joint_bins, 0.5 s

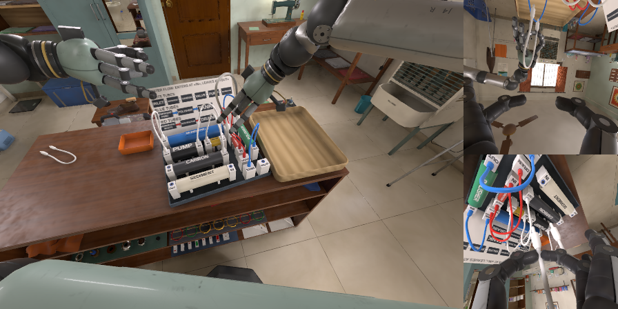R joints 115 27 -104 94 -48 29 7, 580 37 1142, 6 58 -81, -96 24 10, 1, tips 0 -12 130, 23 78 145, 0 7 131, -23 78 145. L joints 111 93 -91 125 -23 32 7, 506 223 1314, 48 -86 -18, 87 49 -1, 42, tips 0 31 129, 23 -102 129, 0 -29 131, -23 -98 133. Torso joints 753. Base. Head 6 50. Camera 132 4 1475, 63 6 -77, 10 -100 0

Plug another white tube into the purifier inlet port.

128 129 128 128 128 129 127 0 128 125 130 128 127 129 128 133 131 128 127 128 128 127 128 128 128 127 128 86 128 128 128 128 128 128 128 128 128 128 128 128 128 124 112 116 128 128
